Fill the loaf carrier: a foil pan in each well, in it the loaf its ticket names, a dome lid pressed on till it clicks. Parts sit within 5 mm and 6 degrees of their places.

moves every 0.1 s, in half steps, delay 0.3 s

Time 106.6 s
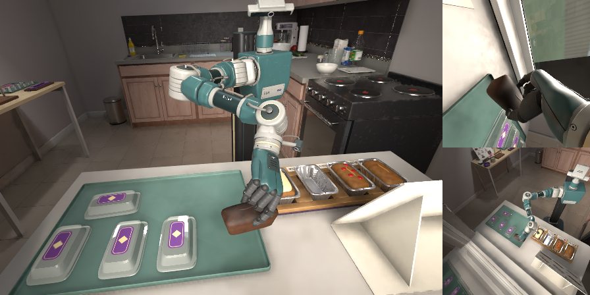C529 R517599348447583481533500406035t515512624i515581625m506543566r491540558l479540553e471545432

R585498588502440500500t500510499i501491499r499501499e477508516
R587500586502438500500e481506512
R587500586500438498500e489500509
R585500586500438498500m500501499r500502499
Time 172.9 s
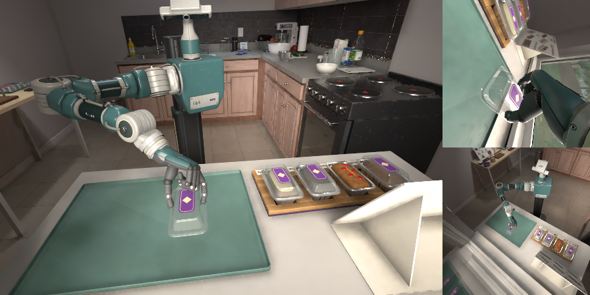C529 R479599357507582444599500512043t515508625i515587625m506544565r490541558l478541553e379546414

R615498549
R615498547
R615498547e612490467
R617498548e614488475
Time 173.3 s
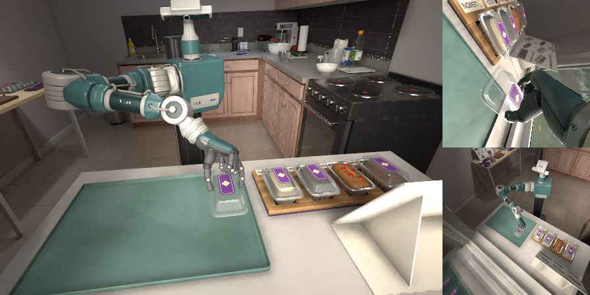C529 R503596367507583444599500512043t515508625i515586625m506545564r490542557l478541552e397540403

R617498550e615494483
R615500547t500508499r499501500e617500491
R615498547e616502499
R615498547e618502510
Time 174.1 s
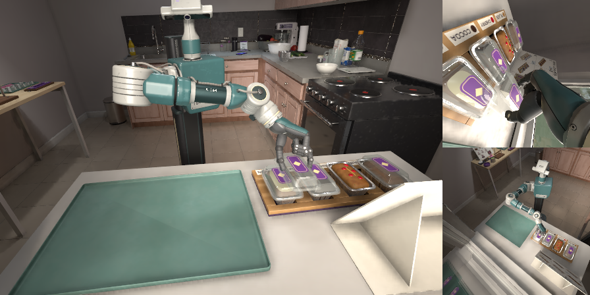C529 R554596386507583444599500512042t515508624i515585625m506545564r490542557l478541552e447537395

R609500545
R602502541e591540548
R590506536e583560547
R570512529e563562542
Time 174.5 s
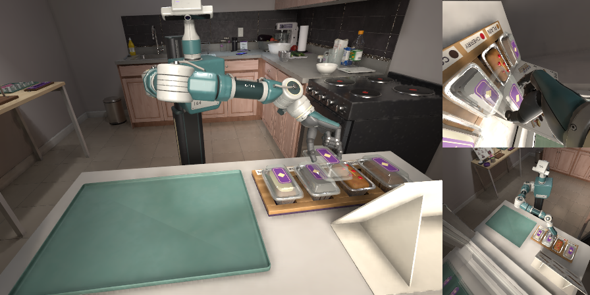C529 R579596396507583445599501513041t515509624i515585625m506545564r490542558l478541552e472539403

R551518521e546556535
R531520512e532538526
R512522505e513526511
R500516500
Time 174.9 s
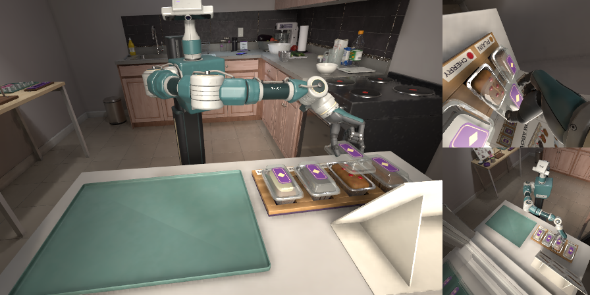C529 R599597404507583445599501513041t515509624i515585625m506545564r490542558l478541552e490549413

R498506500
hold
R498500502
R498500502
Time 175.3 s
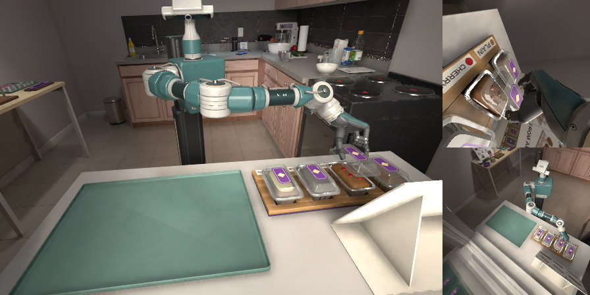C529 R603601406507583444599500513041t515509624i515585625m506545564r490542558l478541552e494555417

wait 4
R496500502
hold
hold
hold
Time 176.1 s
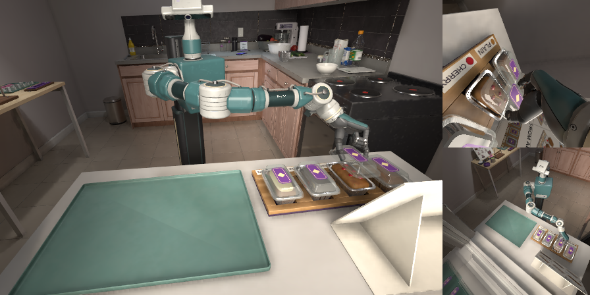C529 R603602406507583444599500513041t515509624i515585625m506545564r490542558l478541552e494555417

R498504500
R498510498
R498520494
R499528492500498500500
R496532494
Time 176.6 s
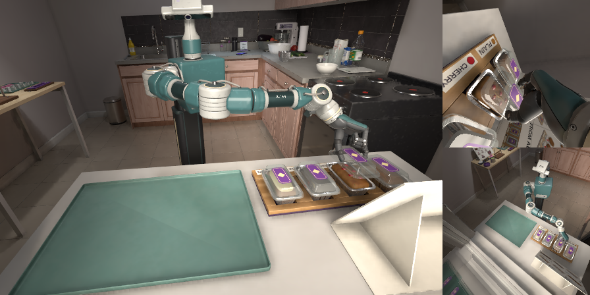C529 R603603405507583444599500513041t515509624i515585625m506545564r490542558l478541552e493555416

R496530498e500538502
R498524500
R500520502
R500512502
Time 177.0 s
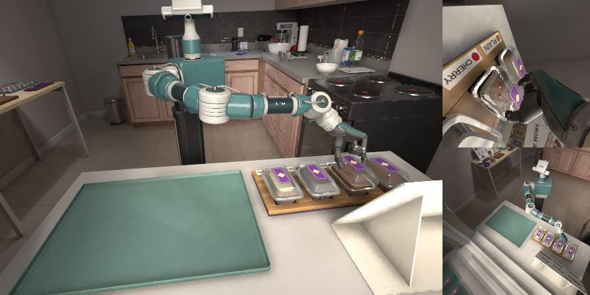C529 R602610404508583444599500514042t515508624i515586625m506545564r490542558l478541552e493561416

R498508502
R498508502
R498512502
R500512502
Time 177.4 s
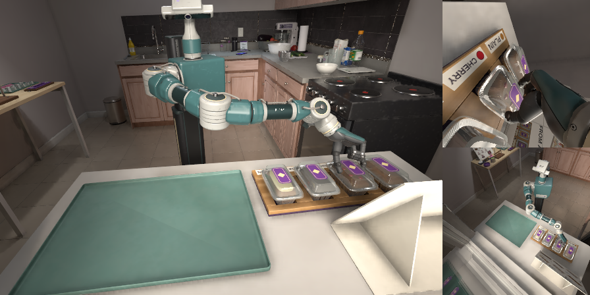C529 R602613404508583444599500514044t515507624i514587625m506545564r490542558l478541552e493564417

R498516502
R498522502
R496528500
R496534500t504510501i503490501
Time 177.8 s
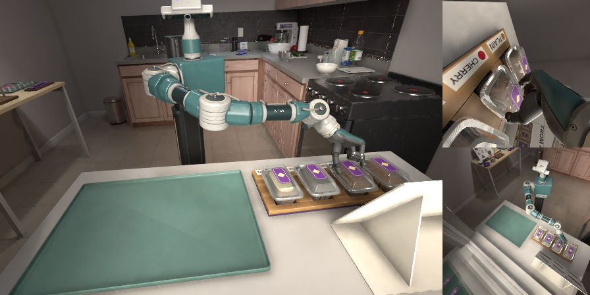C529 R602614404508583444599500514046t513506624i513588625m506545564r490542558l478541552e493565417

R498536500
R498536498
R496538498
hold
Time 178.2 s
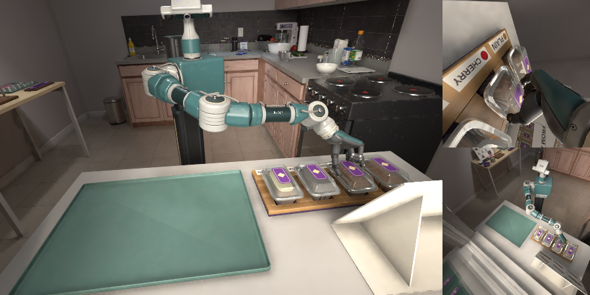C529 R602615405509582444599499514047t509505623i512590624m506545564r490542558l478541552e493566417

hold
R498526496
R498512496
R498494496
R498476498
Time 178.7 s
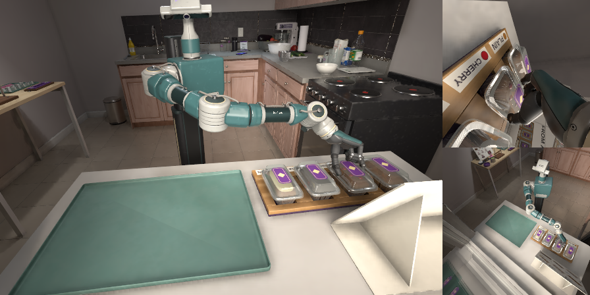C529 R602616405509582443599498513047t508505623i512590625m506545564r490542558l478541552e493566417

R498462500t502510500
R498452504
R498456504e502472498
R500466502
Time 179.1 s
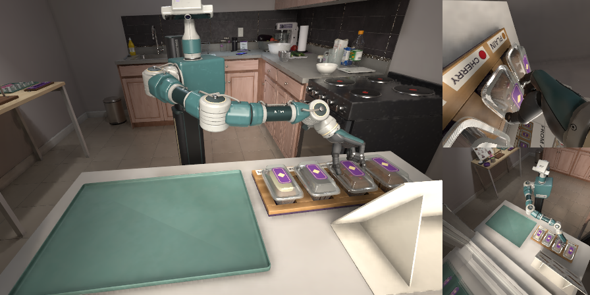C529 R602614404508583444599500514047t514505624i515590625m506545564r490542558l478541552e493565417

hold
R500498502
R498504502t499510500
R498504502
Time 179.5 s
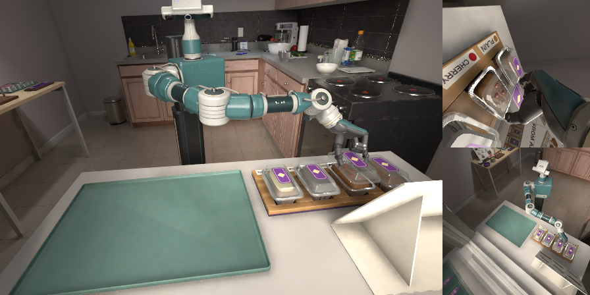C529 R602605404508583444599500514047t513505624i515589625m506545564r490542558l478541552e493560416

hold
hold
hold
R500506502
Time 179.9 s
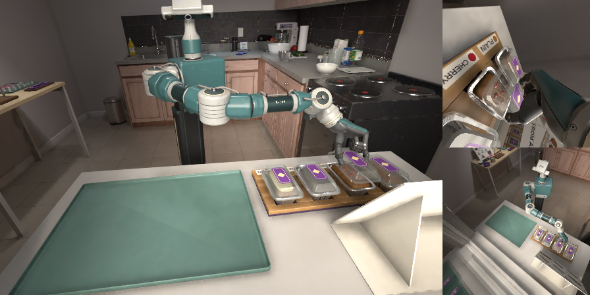C529 R602605404508583444599500514047t512505624i515589625m506545564r490542558l478541552e493560416

R500514502
R500524504
R500530504
R500530502
R498524500
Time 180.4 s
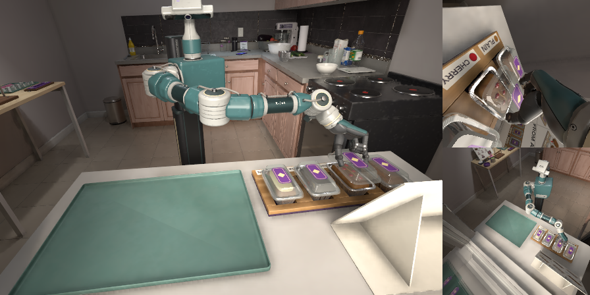C529 R603607404508583444599500514047t512505624i515589625m506545564r490542558l478541552e493561416

R498514502
R498508502
R500508502
R500512502
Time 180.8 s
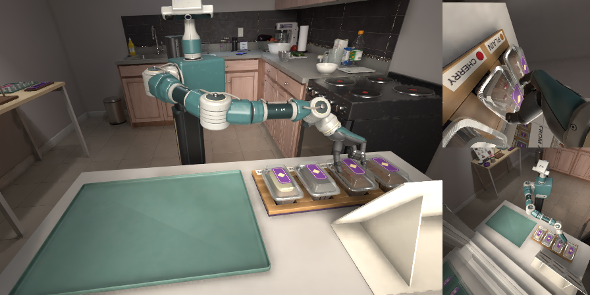C529 R603613404508583444599500514047t512505624i515589625m506545564r490542558l478541552e493564417

R498514502
R498518502
R498524500
R496528500t505511501i502490500
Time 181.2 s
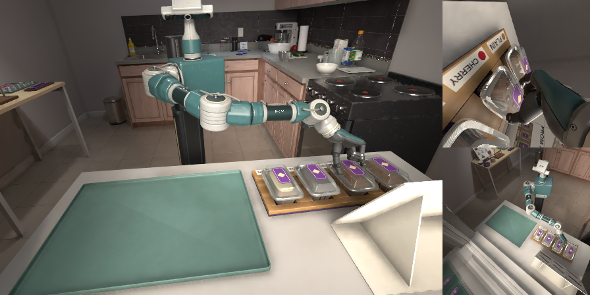C529 R603614404508583444599500514047t510505624i514589625m506545564r490542558l478541552e493565417

R496534500t507511501
R496538498
R498540498
R498542498
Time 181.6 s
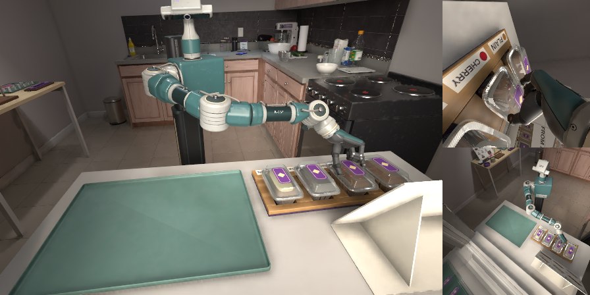C529 R603615405508582444599499514048t507505623i512589625m506545564r490542558l478541552e494566418

hold
hold
R498530496
R498516496
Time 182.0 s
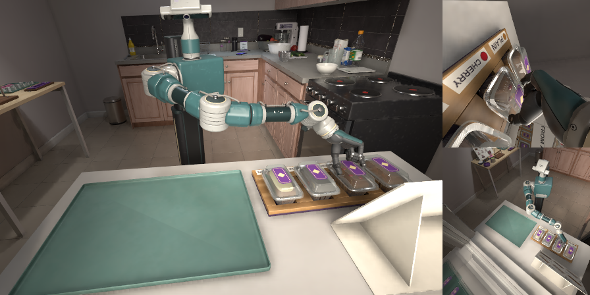C529 R603615405508581443599499513048t505505623i512590624m506545564r490542558l478541552e494566418

R498500496
R498482496e495482492
R498468500
R498458504t501510500
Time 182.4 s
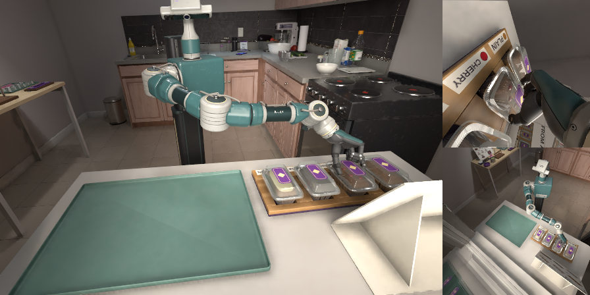C529 R603615405508582443599500513048t506505623i512590624m506545564r490542558l478541552e494566418

R498458504
R498466502
Rt499510500i501489501
R500498502
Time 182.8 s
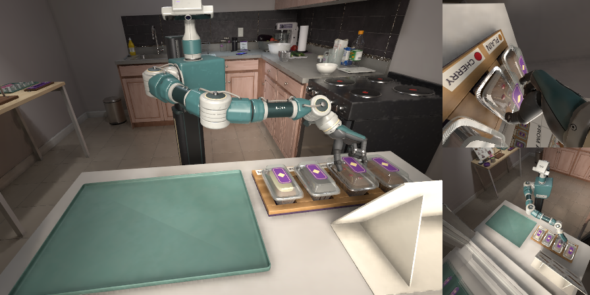C529 R603610404508583444599500514047t514505624i515590625m506545564r490542558l478541552e493562417

R498506500
hold
R498502502
hold
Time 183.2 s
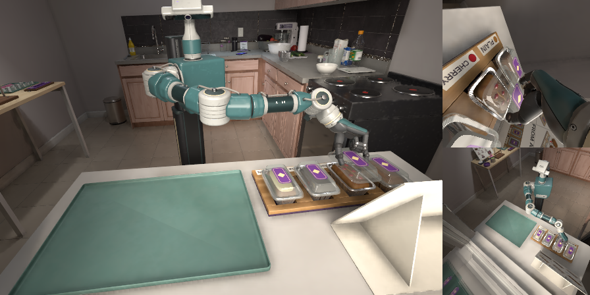C529 R603606404508583444599500514047t511505624i515590625m506545564r490542558l478541552e493560416

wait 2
R500506502
R500512502
R500522502500502500500
R498526502
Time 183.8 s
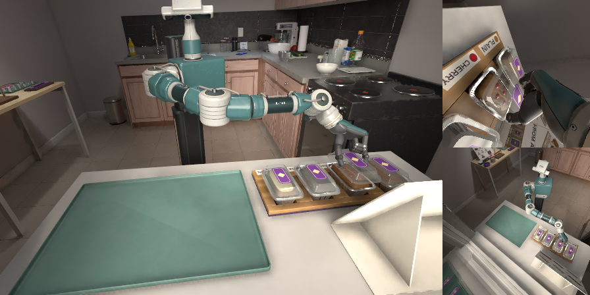C529 R603606404508583444599500514047t511505624i516590625m506545564r490542558l478541552e493561416

R498526502
R498520502
R500514502
R500510502
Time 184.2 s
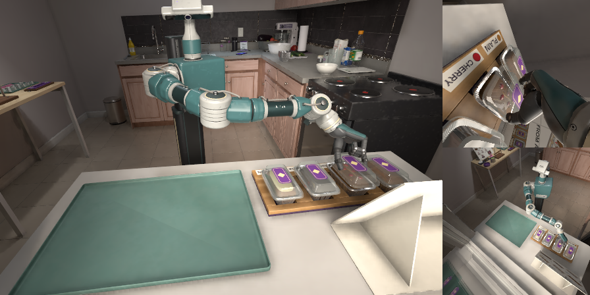C529 R603611404507583444599500513047t511505624i516590625m506545564r490542558l478541552e493563417

R498508502
R498510502500502500500
R498514502
R498518502
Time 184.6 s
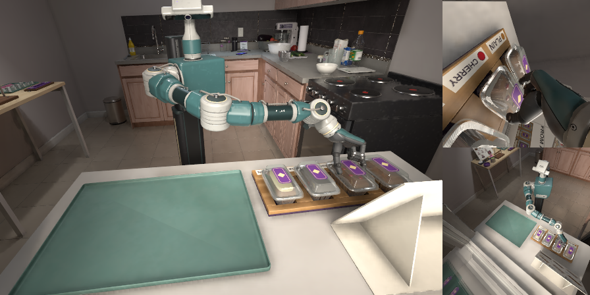C529 R603614404507583444599500513047t510505624i515590625m506545564r490542558l478541552e494565417

R498522502
R498528500
R496532500
R496536498t510511501
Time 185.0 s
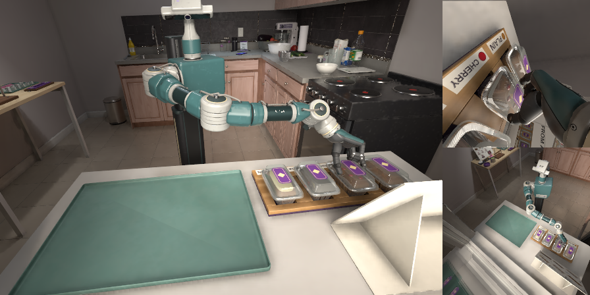C529 R603615405507582444599500512047t507505623i514590625m506545564r490542558l478541552e494566418

R496538496
R496540496
hold
hold
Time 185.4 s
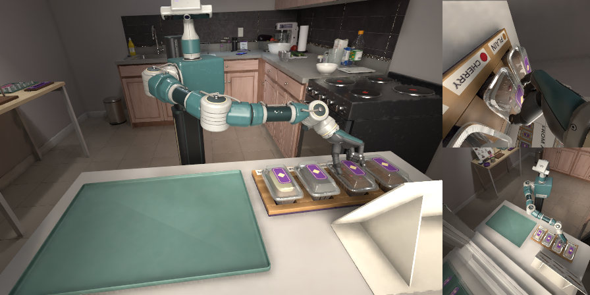C529 R603615405508582443599499512047t504505623i512590625m506545564r490542558l478541552e494566418

R496530496
R496520496e492498493
R496508496504498502500
R496496498
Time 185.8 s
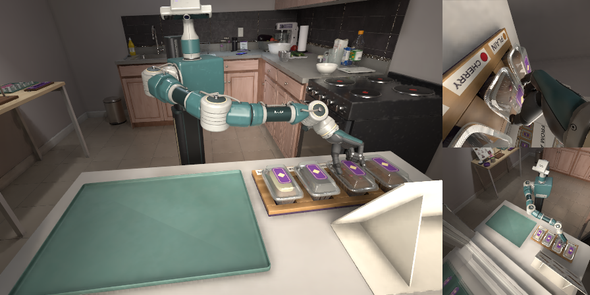C529 R603615405507582443599499512047t503505622i512590625m506545564r490542558l478541552e494567419

R496488502
R496482504t505510501i501488500
R497484508500502500500
R497492508t499510500
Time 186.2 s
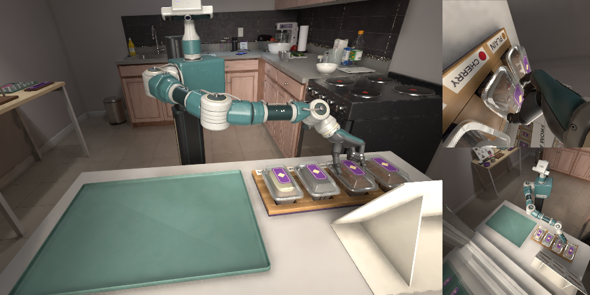C529 R603614404507582444599500512047t510505623i515590625m506545564r490542558l478541552e494565418

hold
R498500502
hold
hold
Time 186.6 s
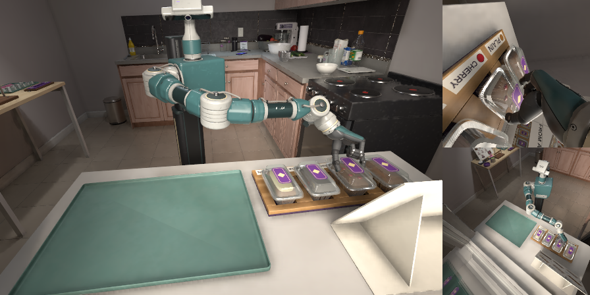C529 R602612405506583444599500511048t512504624i515589625m506545564r490542558l478541552e494563417

R498502502498500500500t500511500i502490500
R498504502496498500500
R498506502
R498508502498498498500
R498510502498498498500
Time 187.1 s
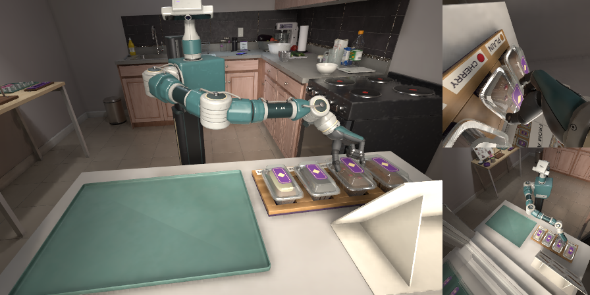C529 R602612405506582443599500511048t512504624i515589625m506545564r490542558l478541552e494563417

R498510502
R498512502
R498518500
R498524500
